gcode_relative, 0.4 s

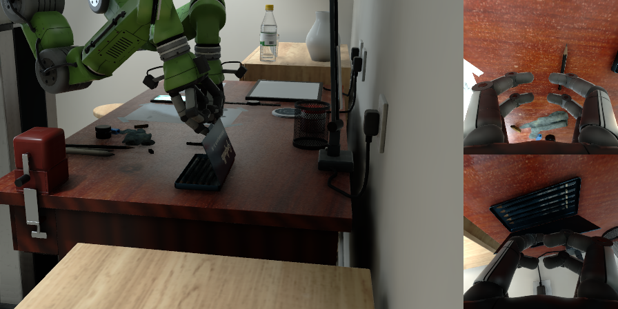R 479 -350 91, 39 -1 -92, 23 97 9, 0, tips 0 0 147, 18 11 108, -18 12 108, -18 -12 108. L 430 -111 44, 0 0 -100, -5 -100 0, 21, tips 18 19 131, 18 -18 131, -18 -18 131, -18 18 131. Camera 705 -1431 376, -16 94 -29, 99 17 1

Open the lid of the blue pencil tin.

T1 G91 G1 X37.7 Y0.0 Z9.2
T1 M100 (thumb) 0.1 0.9 0.0
T2 G91 G1 X0.0 Y0.0 Z0.0 A0.0 B0.0 C0.0 S20.9
